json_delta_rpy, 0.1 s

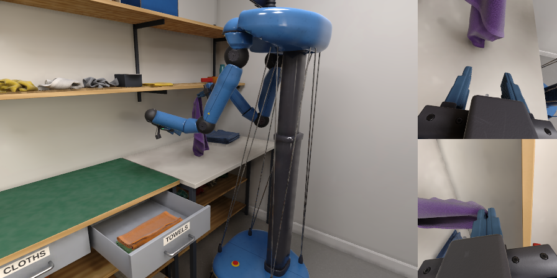R 535 -69 1236, 93 0 -37, 37 0 93, 4. L 526 176 1026, -1 -82 -58, -100 0 0, 50. Base. Camera -557 1258 1383, 59 -77 -25, -79 -61 1

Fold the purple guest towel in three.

{"right": {"grip": 0.07}}
